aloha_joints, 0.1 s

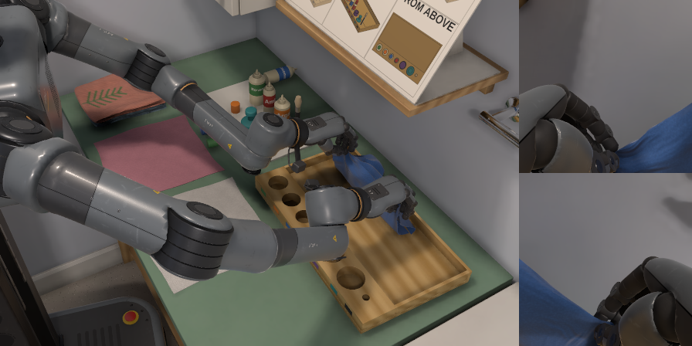R joints 67 56 -99 72 -36 -20 140, 752 -193 88, 50 11 -86, 84 18 51, 0, tips 18 47 120, 24 58 125, 6 57 124, -13 51 121. L joints 50 17 -67 71 -17 -70 93, 712 -8 102, 51 11 -85, -83 -17 -52, 0, tips 19 -45 121, 25 -60 124, 6 -50 126, -13 -49 121. Torso joints 643. Camera 261 -930 991, 19 70 -69, 96 -27 -1
[0.876, 0.291, -1.167, 1.236, -0.304, -1.224, 1.630, 0.00, 0.019, -0.045, 0.121, 0.025, -0.060, 0.124, 0.006, -0.050, 0.126, -0.013, -0.049, 0.121, 1.161, 0.977, -1.722, 1.256, -0.625, -0.353, 2.438, 0.00, 0.018, 0.047, 0.120, 0.024, 0.058, 0.125, 0.006, 0.057, 0.124, -0.013, 0.051, 0.121, 0.643]

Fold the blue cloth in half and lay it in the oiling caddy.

[0.856, 0.289, -1.164, 1.260, -0.290, -1.242, 1.614, 0.00, 0.022, -0.072, 0.106, 0.024, -0.044, 0.117, 0.006, -0.037, 0.118, -0.013, -0.049, 0.121, 1.182, 0.992, -1.767, 1.291, -0.561, -0.358, 2.399, 0.00, 0.022, 0.071, 0.107, 0.023, 0.034, 0.114, 0.006, 0.047, 0.120, -0.013, 0.051, 0.121, 0.643]
